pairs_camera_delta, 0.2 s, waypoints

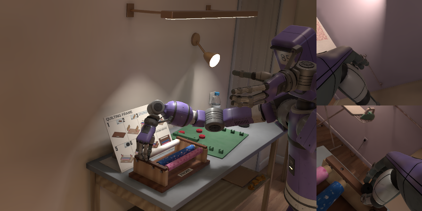R -52 227 1534, -4 95 30, -44 25 -86, 22, tips 15 28 125, 24 65 125, 7 65 125, -10 40 66. L 213 -62 939, -98 -10 18, 20 -54 82, 96, tips 15 12 123, 21 -106 124, 4 -106 125, -13 -107 122. Base. Camera 805, 4 -95 -30

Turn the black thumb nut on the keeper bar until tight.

R: position x=+0 y=+0 z=+0 rotation rx=-0.6 ry=+14.5 rz=+4.6 grip=-16 thumb thumb_x=+1 thumb_y=+10 thumb_z=-3 index index_x=-1 index_y=-2 index_z=-1 middle middle_x=+0 middle_y=-3 middle_z=-2 ring ring_x=+0 ring_y=+0 ring_z=-2 | L: position x=+1 y=+0 z=+0 | base forward=+0 left=+0 turn_left=+0.0
